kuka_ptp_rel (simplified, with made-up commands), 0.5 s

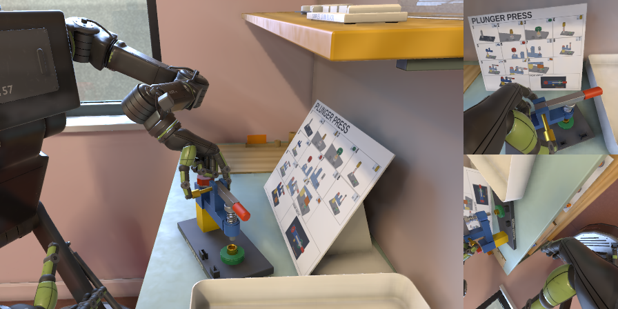R joints 21 32 -12 69 -80 97 -125, 417 -188 101, -41 90 17, 33 32 -89, 96, tips 15 -12 123, 21 106 124, 4 106 125, -13 107 122, -28 104 102. L joints 61 27 -77 110 24 -102 137, 514 77 156, 35 -32 -88, -57 -82 8, 48, tips 15 -4 124, 15 -90 125, 6 -45 63, -10 -43 56, -22 -42 51. Torso joints 460. Base. Camera 888 -500 504, -44 82 -37, 88 47 -3

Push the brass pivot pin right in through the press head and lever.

R: PTP_REL {A1 0.17, A2 -0.12, A3 -0.11, A4 -0.51, A5 -0.10, A6 0.03, A7 -0.31}
L: PTP_REL {A1 0.28, A2 1.40, A3 1.26, A4 -0.55, A5 3.07, A6 2.28, A7 0.06}
L: GRIP(27.4)
L: SET_thumb({thumb_x 3.8, thumb_y -37.1, thumb_z -11.1})
L: SET_index({index_x 4.2, index_y 35.7, index_z -12.0})
L: SET_middle({middle_x 0.0, middle_y 0.0, middle_z 1.6})
L: SET_ring({ring_x 0.2, ring_y 0.3, ring_z 1.1})
SET_torso({t1 1.2})
